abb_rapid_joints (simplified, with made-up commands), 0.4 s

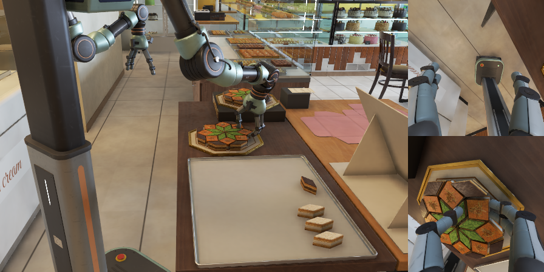R joints 11 17 67 34 -81 85, 470 -304 41, 3 29 -96, -7 -95 -29, 47, tips 0 -32 145, 12 31 147, -12 31 146. L joints 7 -4 108 -5 -115 89, 437 219 202, 0 0 -100, 0 -100 0, 126, tips 0 75 145, 12 -74 147, -12 -74 147. Torso joints 945. Base. Camera -583 -900 546, 73 55 -41, 60 -80 1
T_ROB_R: MoveAbsJ [11.5,16.6,67.4,33.7,-80.5,85.0], v10, fine, tool0;
T_ROB_R: g_MoveTo 46.7;
T_ROB_R: Set_thumb [0.0,-32.5,145.4];
T_ROB_R: Set_index [11.5,31.2,146.6];
T_ROB_R: Set_middle [-11.5,31.5,146.5];
T_ROB_L: MoveAbsJ [6.7,-4.2,108.2,-4.7,-114.9,88.5], v10, fine, tool0;
T_ROB_L: g_MoveTo 126.1;
T_ROB_L: Set_thumb [0.0,75.1,145.4];
T_ROB_L: Set_index [11.5,-74.1,146.5];
T_ROB_L: Set_middle [-11.5,-74.1,146.5];
Set_torso [945.0];
Set_base [0.0,0.0,0.0];

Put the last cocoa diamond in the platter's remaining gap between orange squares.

T_ROB_R: MoveAbsJ [11.1,17.1,68.8,34.2,-81.5,85.5], v20, fine, tool0;
T_ROB_R: g_MoveTo 50.3;
T_ROB_R: Set_thumb [0.0,-35.5,145.4];
T_ROB_R: Set_index [11.5,34.3,146.6];
T_ROB_R: Set_middle [-11.5,33.6,146.5];
